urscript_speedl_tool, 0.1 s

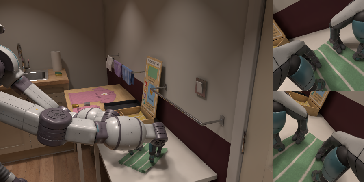R 82 721 1068, -13 99 9, 37 -4 93, 36, tips 21 29 153, 30 86 155, 6 87 154. L -17 721 1135, 13 99 -8, -71 3 -70, 36, tips 21 -30 154, 30 -86 154, 6 -86 154. Base. Camera 1543, 0 31 95, 100 1 0

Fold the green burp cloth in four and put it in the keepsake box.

speedl(in_tool([0.000, 0.000, 0.000, 0.00, 0.00, 0.00]), a=5) # right
rq_move(180) # right
set_thumb([0.005, 0.018, 0.003]) # right
set_index([0.000, 0.000, 0.000]) # right
set_middle([0.000, 0.000, 0.000]) # right
speedl(in_tool([0.000, 0.000, 0.000, 0.00, 0.00, 0.00]), a=5) # left
rq_move(178) # left
set_thumb([0.000, 0.000, 0.000]) # left
set_index([0.000, 0.000, 0.000]) # left
set_middle([0.000, 0.000, 0.000]) # left
set_base([0.000, 0.000, 0.00])
